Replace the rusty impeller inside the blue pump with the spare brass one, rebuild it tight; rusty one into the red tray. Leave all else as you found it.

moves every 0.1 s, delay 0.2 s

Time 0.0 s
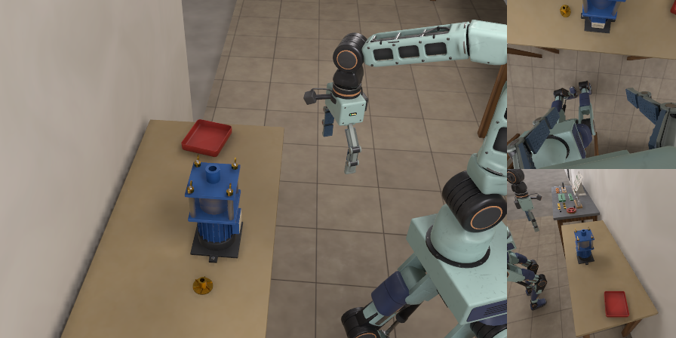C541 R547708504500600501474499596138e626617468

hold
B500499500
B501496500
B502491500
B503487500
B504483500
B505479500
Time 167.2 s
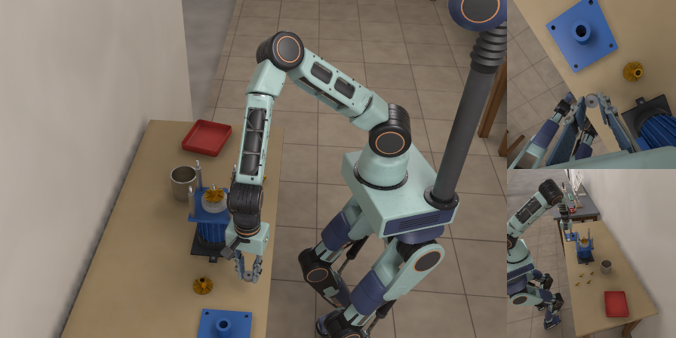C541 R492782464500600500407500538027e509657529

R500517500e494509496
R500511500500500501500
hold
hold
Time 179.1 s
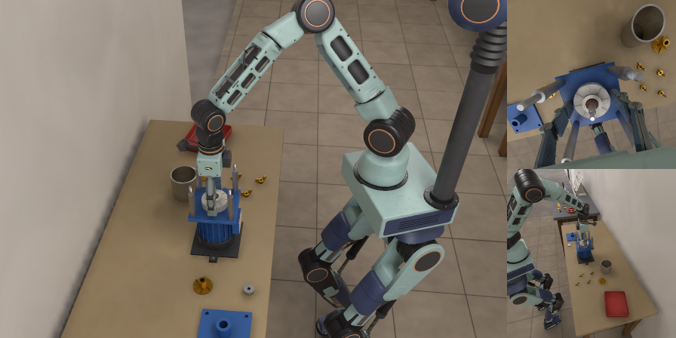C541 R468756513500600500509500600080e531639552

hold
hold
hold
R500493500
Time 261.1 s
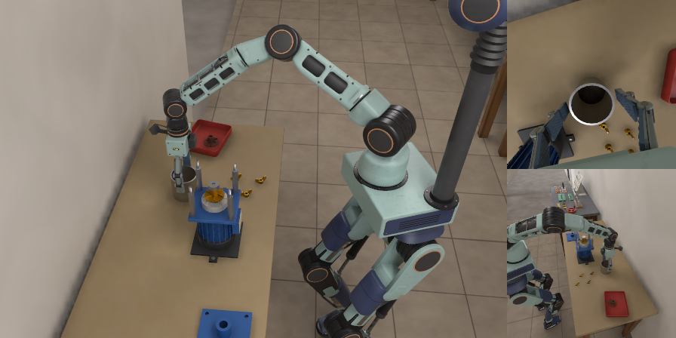C541 R439781562500600500509500600104e516669571

hold
hold
hold
hold
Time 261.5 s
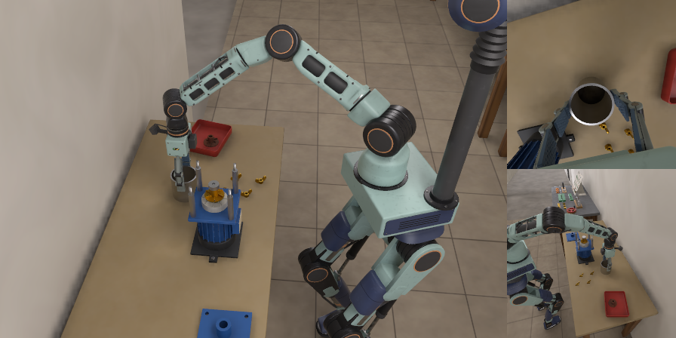C541 R439781562500600500509500600086e516669571

hold
R500494500
R500486500
R500472500e507488500
R500460500e510483500
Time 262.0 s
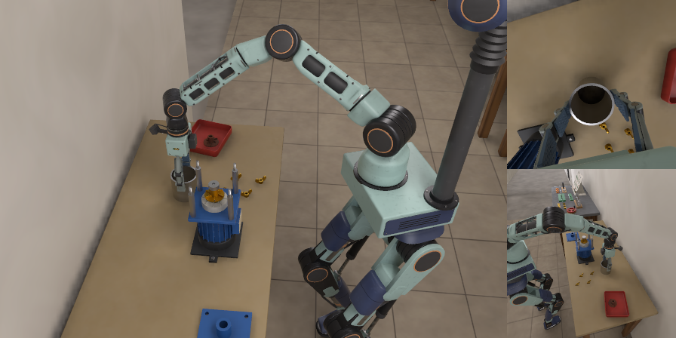C541 R439780562500600500509500600085e517668571

R500448500e512478497
R500441499e513476494
R501439497e513477492
R502438495
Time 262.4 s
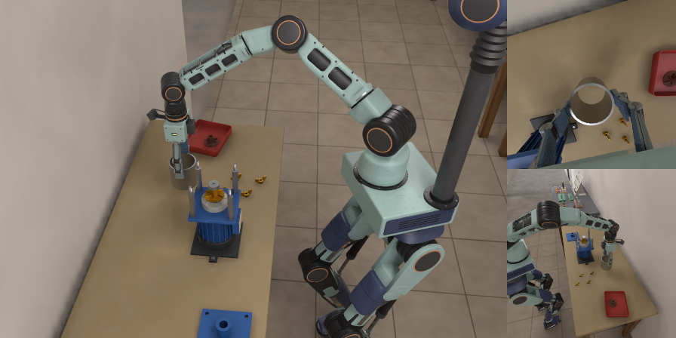C541 R439764562499600500509500600085e521661571

R505439491
R508440487
R511443482
R513447477e514479487
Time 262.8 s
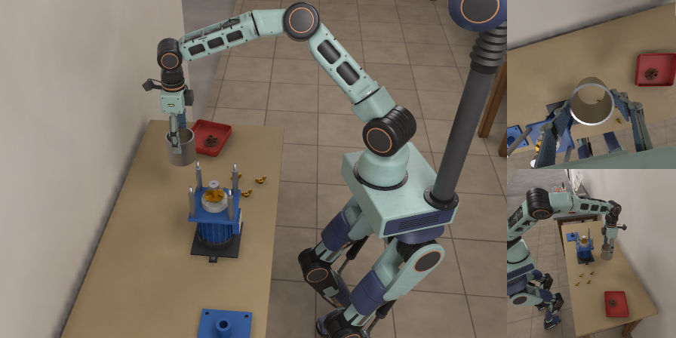C541 R440737560499600500509500600085e527650566

R517451470
R521457465
R524465459
R527474454
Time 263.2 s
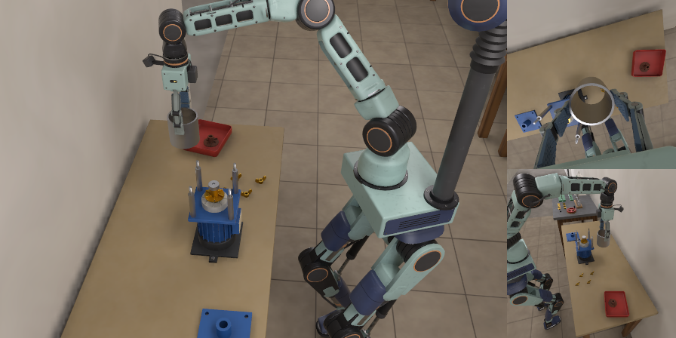C541 R447712548499600500509500600085e537637558

R529486451e520482482
R529497451
R527511455
R523523462
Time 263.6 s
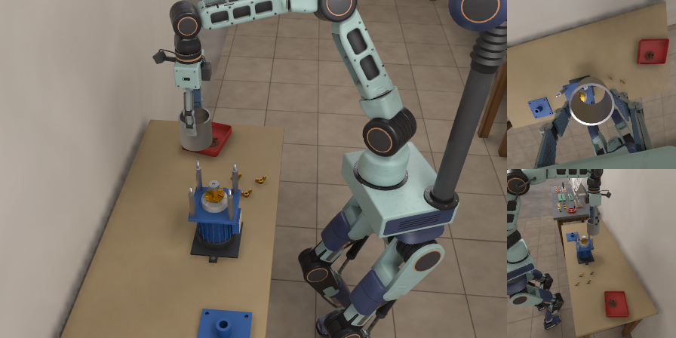C541 R458702530499600500508500600085e544630551

R514534476
R506540490
R501543498e488508508
R500543500e485510509
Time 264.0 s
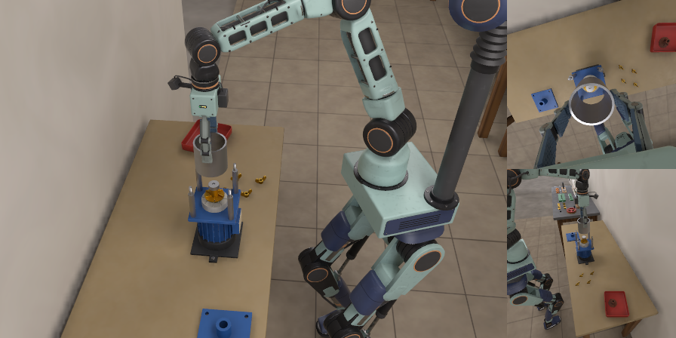C541 R468712514500600501508500600085e549626545

R500537500e487509507
R501529500
R501519500
R500512501
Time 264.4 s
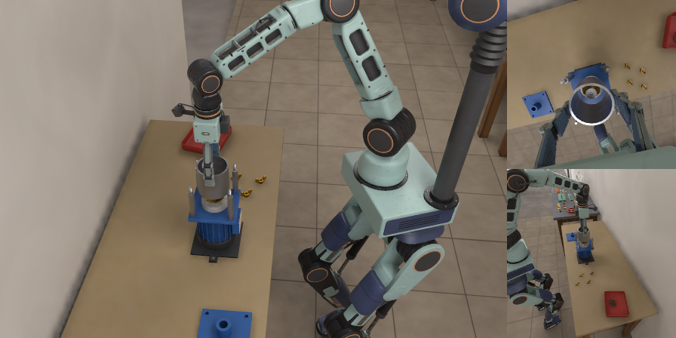C541 R468730513500600500508500600085e543630548

R500505500
hold
hold
hold
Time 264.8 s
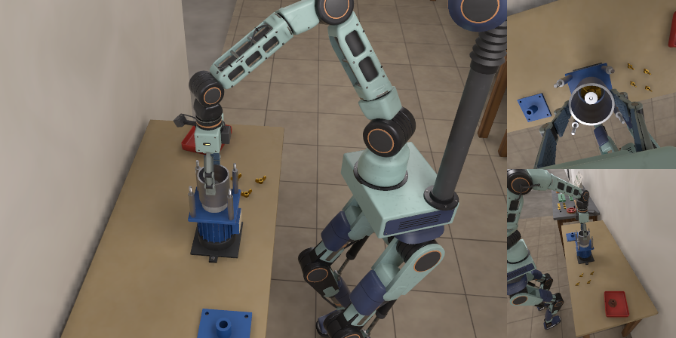C541 R468737513500600500508500600085e541631549

R500504500
R500509500
R500512500
R500512501
R500510500
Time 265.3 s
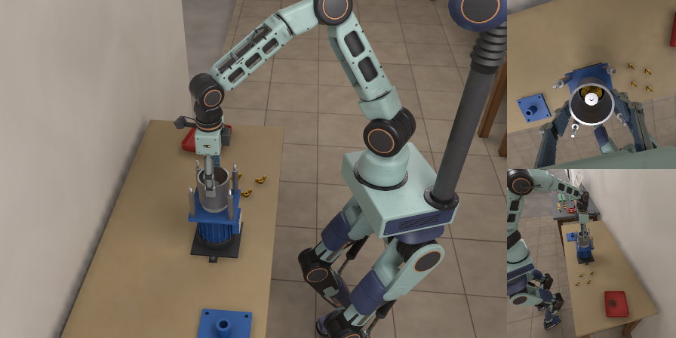C541 R468739513500600500508500600085e540632549

R500507500
R500503500
hold
hold
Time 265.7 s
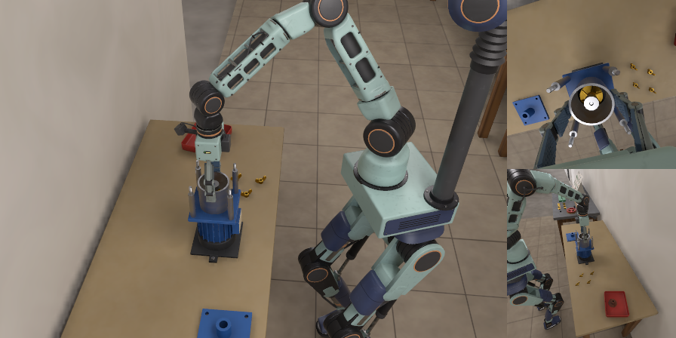C541 R468743513500600500508500600085e538633549

R500502500500500500519
hold
hold
hold
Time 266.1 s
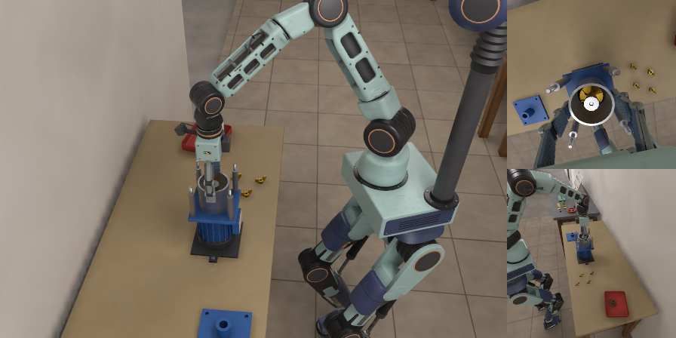C541 R468744513500600500508500600092e538633549

hold
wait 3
R500494500
R500486500
R500474500
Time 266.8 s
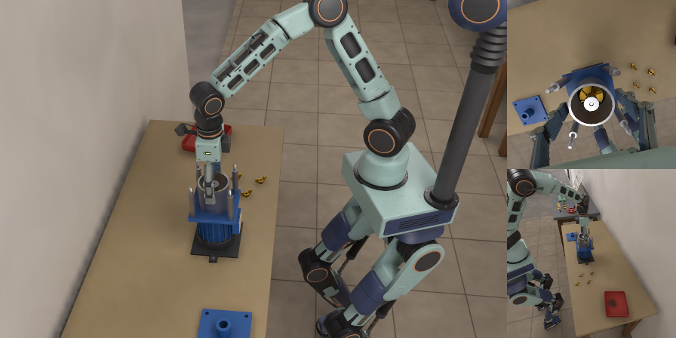C541 R468743513500600500508500600105e538633549

R501464499500500500460e513491498
R501461495500500500460
R501463488500500499460
R503472471500500499460
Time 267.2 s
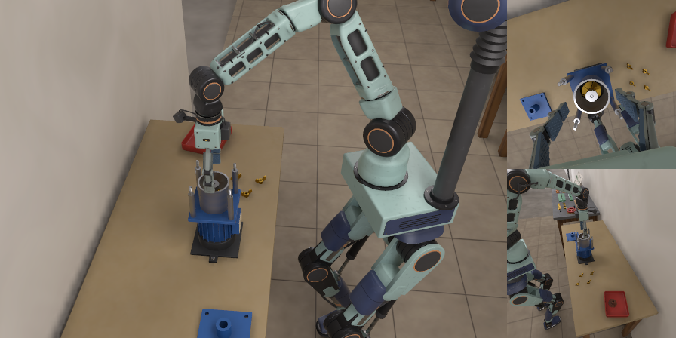C541 R468731513499600500508500600102e542630548

R504480455500500500470
R506491444
R506501441e482507481
R506510440e477511480
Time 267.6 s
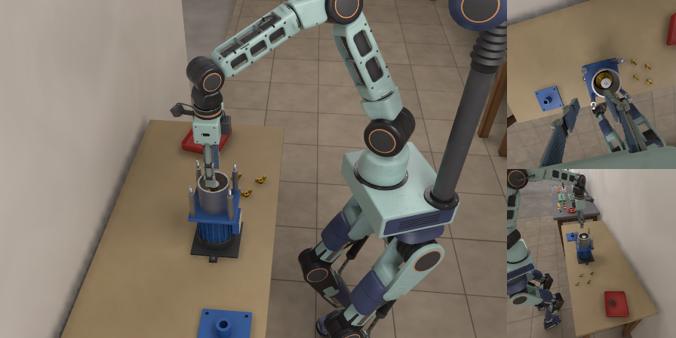C541 R470719498500600500508500600056e544628542

R506516442500501500500e476512478
R506521444e476514475
R506526446e477516473
R506531447e476518471
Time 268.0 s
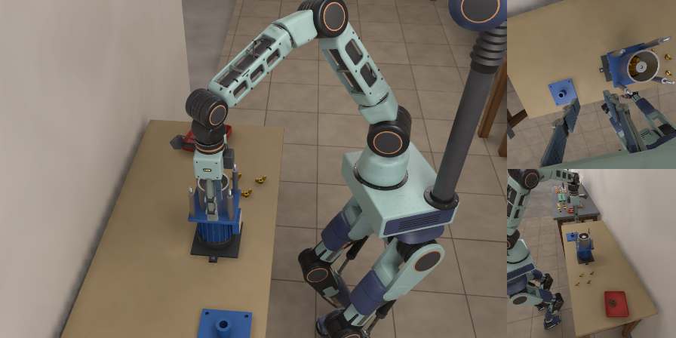C541 R473724472500600501509499600056e535632533

R505535450e477520471
R505541455e478523470
R504545460e480525471
R504549466e481526473
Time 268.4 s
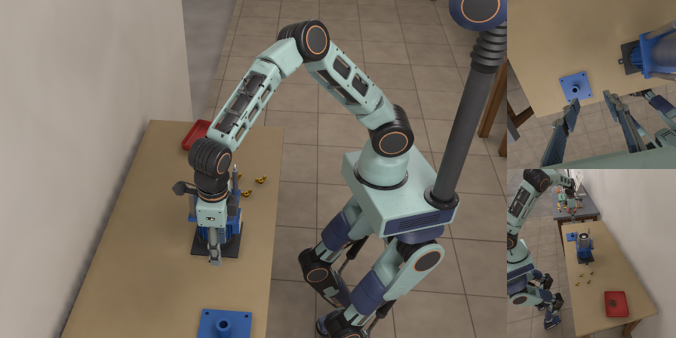C541 R475739449501600501510499600056e524640520

R503551472e483527476
R502552480e485527480
R500548488e488524485
R500541494e490520489
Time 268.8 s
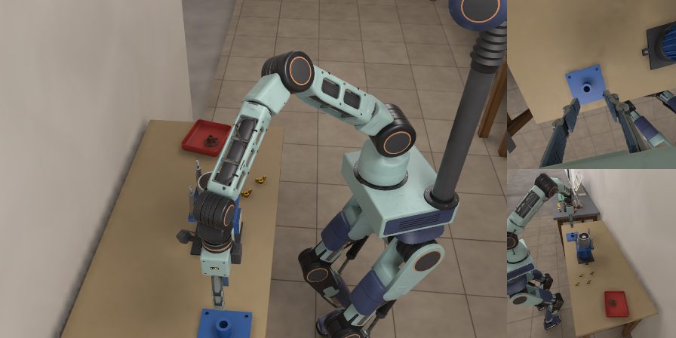C541 R477763434501600501510499600056e513655504

R500532497e492515494
R500521500e495509497
R500512500e498505499
R500506501e499502500
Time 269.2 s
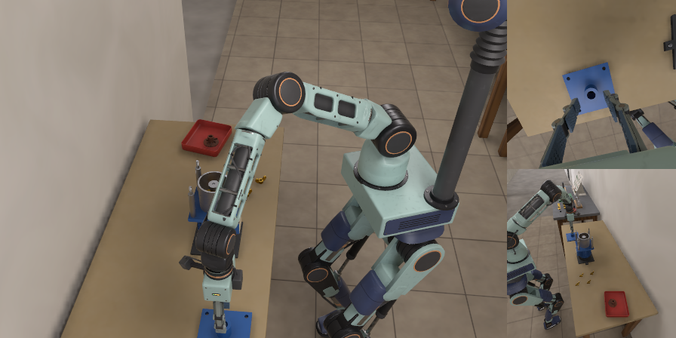C541 R477777432501600500510500600056e510662501

hold
hold
hold
R500506500500499501500
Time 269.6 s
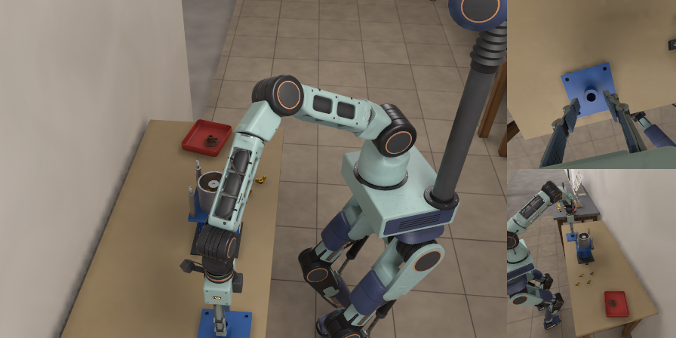C541 R477780432500600500510500600056e509663500

R500512500
R500518500
R499520500
R500518500
